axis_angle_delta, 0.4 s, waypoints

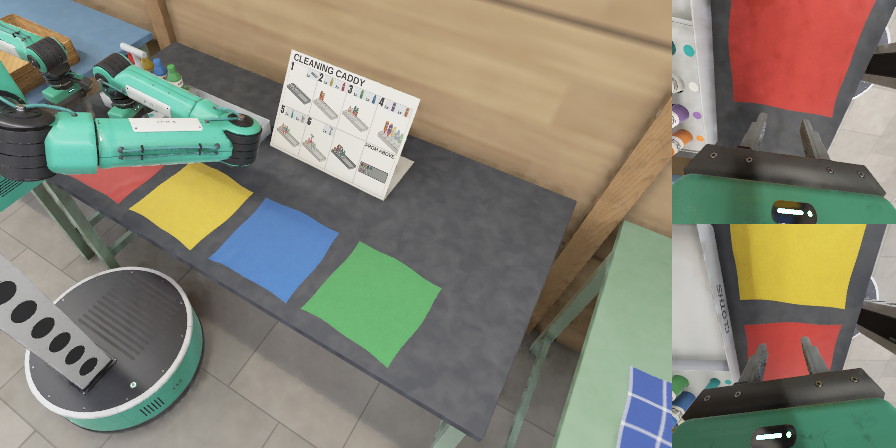R 385 -79 146, 0 0 -100, -98 -19 0, 50. L 361 153 130, 0 0 -100, -100 -1 0, 50. Base. Camera -157 -1048 1008, 52 32 -79, 52 -85 0

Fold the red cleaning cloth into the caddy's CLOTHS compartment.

right position: -2.6 3.2 -9.8; rotation: 0.00 0.00 -1.00 10.0
left position: -0.5 0.0 -8.4
base: 0.0 0.0 0.0
